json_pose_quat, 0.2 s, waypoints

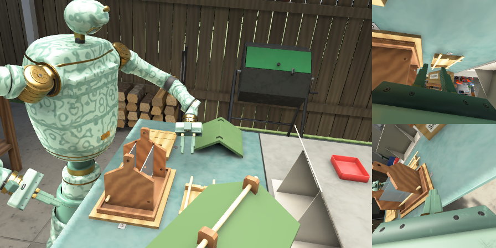R 266 -406 959, 74 40 -54, 6 -84 -54, 0. L 494 84 954, 26 -70 -67, 96 24 13, 30. Base. Camera 883 -955 1608, -33 84 -43, 92 39 6
{"right": {"position": [0.266, -0.406, 0.959], "rotation": [0.269, -0.872, 0.086, -0.399], "gripper": 0.000}, "left": {"position": [0.494, 0.084, 0.954], "rotation": [0.354, 0.581, 0.705, -0.202], "gripper": 0.030}, "base": [0.000, 0.000, 0.000]}

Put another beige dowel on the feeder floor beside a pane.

{"left": {"position": [0.544, 0.094, 0.944], "rotation": [0.372, 0.590, 0.695, -0.176]}}
